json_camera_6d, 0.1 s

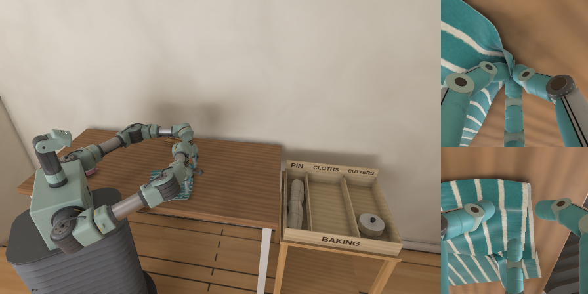R -188 212 1442, -4 83 56, -60 43 -68, 46, tips 0 -31 147, 27 16 146, -27 15 146. L -156 108 1655, 16 82 54, 56 -53 64, 0, tips 0 5 148, 9 -8 148, -6 -4 148. Base. Camera 1880, -2 -83 -55
{"right": {"position": [-0.188, 0.212, 1.442], "rotation": [0.802, 0.359, -0.478, -0.596, 0.428, -0.679], "gripper": 0.046, "thumb": [0.000, -0.031, 0.147], "index": [0.027, 0.016, 0.146], "middle": [-0.027, 0.015, 0.146]}, "left": {"position": [-0.156, 0.108, 1.655], "rotation": [-0.815, -0.198, 0.544, 0.556, -0.530, 0.640], "gripper": 0.000, "thumb": [0.000, 0.005, 0.148], "index": [0.009, -0.008, 0.148], "middle": [-0.006, -0.004, 0.148]}, "base": [0.000, 0.000, 0.000]}

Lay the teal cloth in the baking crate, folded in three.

{"right": {"position": [-0.169, 0.232, 1.450], "rotation": [0.760, 0.391, -0.519, -0.648, 0.401, -0.648], "gripper": 0.045, "thumb": [0.000, -0.031, 0.147], "index": [0.027, 0.016, 0.146], "middle": [-0.026, 0.015, 0.147]}, "left": {"position": [-0.155, 0.109, 1.655], "rotation": [-0.815, -0.198, 0.544, 0.556, -0.530, 0.640], "gripper": 0.013, "thumb": [0.000, -0.013, 0.137], "index": [-0.012, 0.007, 0.133], "middle": [0.015, 0.008, 0.132]}, "base": [0.000, 0.000, 0.000]}
